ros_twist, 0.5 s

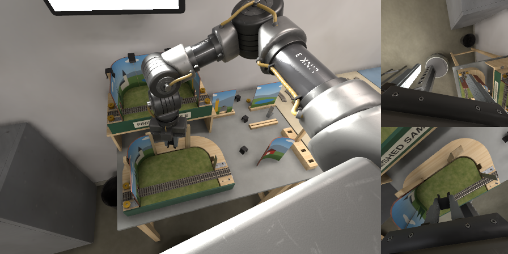R 474 -107 220, 0 0 -100, -49 -87 0, 23. L 331 400 498, 0 0 -100, 82 -57 0, 110. Base. Head -23 52. Camera 119 -30 767, 57 -24 -79, -39 -92 0

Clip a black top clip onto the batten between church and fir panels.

right_twist: {linear: {x: 0.008, y: 0.229, z: 0.063}, angular: {x: 0.01, y: 0.00, z: 0.51}}
right_gripper: {position: 0.000}
left_twist: {linear: {x: 0.000, y: 0.001, z: 0.000}, angular: {x: 0.00, y: 0.00, z: 0.00}}
left_gripper: {position: 0.110}
cmd_vel: {linear: {x: 0.000, y: 0.000}, angular: {z: 0.000}}
head: {pan: 0.00, tilt: 0.00}
